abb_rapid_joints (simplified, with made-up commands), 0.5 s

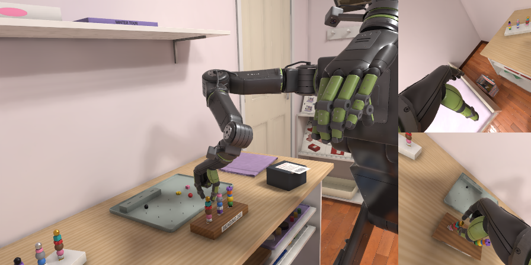R joints 93 36 -116 106 -117 96 -36, 471 -237 116, 1 0 -100, 35 -94 0, 11, tips 15 29 125, 15 64 126, 7 44 74, -10 40 66, -21 40 59. L joints 81 42 -41 105 60 -110 43, 509 228 403, 0 0 -100, -100 0 0, 96, tips 15 12 123, 21 -106 124, 4 -106 125, -13 -107 122, -28 -104 102. Torso joints 445. Base. Camera 933 502 511, -51 -83 -22, -84 53 -7
T_ROB_R: MoveAbsJ [93.5,35.8,-116.0,106.2,-117.5,95.7,-35.6], v10, fine, tool0;
T_ROB_R: g_MoveTo 10.8;
T_ROB_R: Set_thumb [15.2,28.5,124.6];
T_ROB_R: Set_index [15.5,64.5,125.9];
T_ROB_R: Set_middle [6.6,44.1,73.7];
T_ROB_R: Set_ring [-10.1,40.4,65.8];
T_ROB_R: Set_little [-21.4,39.6,58.6];
T_ROB_L: MoveAbsJ [80.7,42.2,-41.2,105.3,60.5,-109.5,43.4], v10, fine, tool0;
T_ROB_L: g_MoveTo 96.0;
T_ROB_L: Set_thumb [15.0,12.0,123.1];
T_ROB_L: Set_index [21.1,-105.6,124.2];
T_ROB_L: Set_middle [4.0,-106.2,125.3];
T_ROB_L: Set_ring [-12.6,-106.9,121.5];
T_ROB_L: Set_little [-28.2,-104.4,102.2];
Set_torso [445.4];
Set_base [0.0,0.0,0.0];

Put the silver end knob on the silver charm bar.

T_ROB_R: MoveAbsJ [94.5,43.9,-114.8,110.5,-111.9,101.3,-26.3], v150, fine, tool0;
T_ROB_R: g_MoveTo 11.7;
T_ROB_R: Set_thumb [15.1,28.2,124.6];
T_ROB_R: Set_index [15.4,65.1,125.9];
T_ROB_R: Set_middle [6.6,43.6,73.1];
T_ROB_R: Set_ring [-10.1,39.9,66.0];
T_ROB_R: Set_little [-21.4,38.6,59.8];
